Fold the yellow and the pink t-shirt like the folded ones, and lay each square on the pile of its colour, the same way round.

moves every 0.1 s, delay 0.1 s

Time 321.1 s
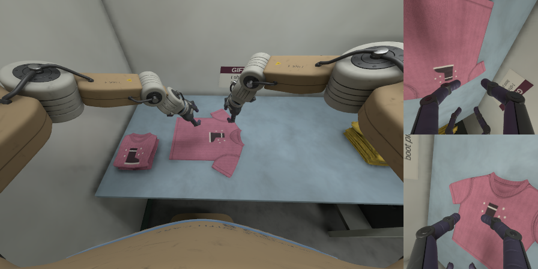C552 R533616369495590543519543412034t500474646i500524646e574532305 L494617367536580548483456588034t500526646i500475646e425538305 E500552

R498505467493506501500t500499500i500502501 L480504479492503507500t500493498i500508498
R498506468493506501500 L481505479491503507500t500501501i500497502
R499506470492505501500 L482505481492503507500i500497501
R499506470492505500500 L482505482492503507500
R498507471492506500500 L484506483492503506500
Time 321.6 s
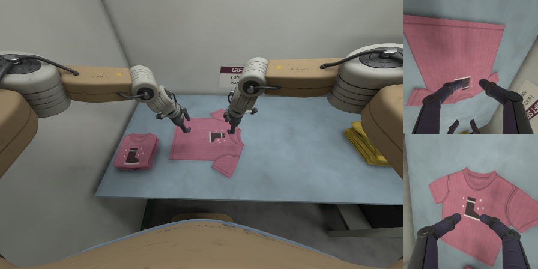C552 R532620353498595532509532406036t500473646i500526647e576533305 L484620357528590534492467594032t500525646i500476646e422535305 E500552

R497508471492506500500 L485507483492504507500
R498508472493506501500 L485507483492504507500
R499507474493506501500 L487507484492503507500
R499508475493505500500 L488507485492502506500
R498510475493503500500 L489509485493502506500
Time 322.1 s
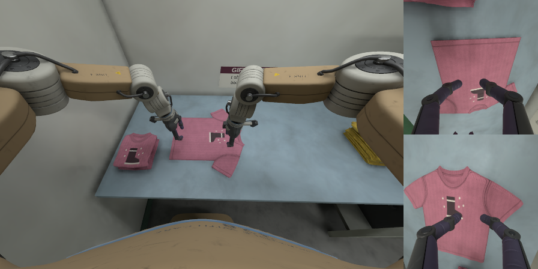C552 R531624340500598520499520402036t500473646i500526647e576535305 L477624349520596520501479598032t500525646i500476647e422534305 E500552

R497510476494501500500e497505500 L489511485494501506500
R498512476495500500500 L490512486495500505500
R498514477496500500500 L490513487496499505500
R498516478495500500500 L491516487496499505500
R498517479495500500500 L491518487495500505500
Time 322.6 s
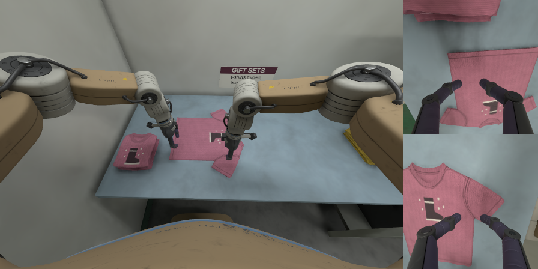C552 R529632326500600510498510401036t500473646i500526647e575541305 L470632342510599510502490599032t500525646i500476647e425537305 E500552

R498519479495500500500 L492519487495500505500
R498520480495500500500 L493519488495499505500
R497520481495500500500 L494519489496499505500
R497519482496500500500 L495519490496500504500
R499512488 L497512493497500503500
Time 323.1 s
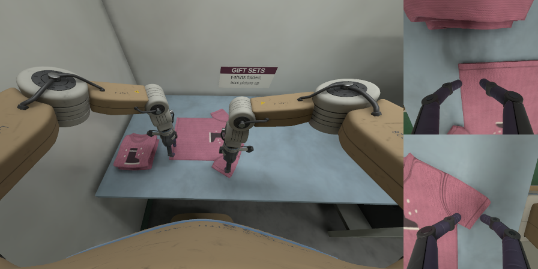C552 R528643316500600501498501400036t500473646i500526647e573549304 L466643336501600501502499600032t500525646i500476647e431544305 E500552

R500503495499500501500 L499503497499500501500
R500499499
R500498499500500500500 L500498499
R500499499 L500499499
R501503499 L500503499
